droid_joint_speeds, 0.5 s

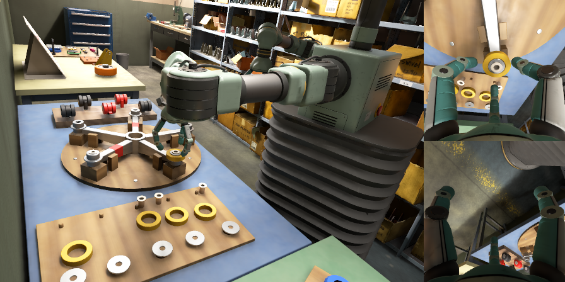R joints 90 36 -78 117 -129 126 126, 428 -144 199, 0 0 -100, 0 100 0, 142, tips 0 -82 147, 71 41 147, -71 41 147. L joints 84 81 -88 126 -126 105 -55, 347 399 115, 0 -1 -100, 41 -91 1, 69, tips 0 43 146, 36 -21 146, -37 -21 146. Torso joints 352. Base. Camera -241 957 523, 57 -71 -42, -74 -66 12

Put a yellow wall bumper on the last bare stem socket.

[0.00, 0.00, 0.00, 0.00, 0.00, 0.00, 0.00, 0.00, 0.000, 0.000, 0.000, 0.000, 0.000, 0.000, 0.000, 0.000, 0.000, -0.02, 0.44, 0.05, -0.32, 0.05, 0.00, -0.62, 0.50, 0.000, 0.000, 0.000, 0.000, 0.000, 0.000, 0.000, 0.000, 0.000, 0.000, 0.000, 0.000, 0.000]
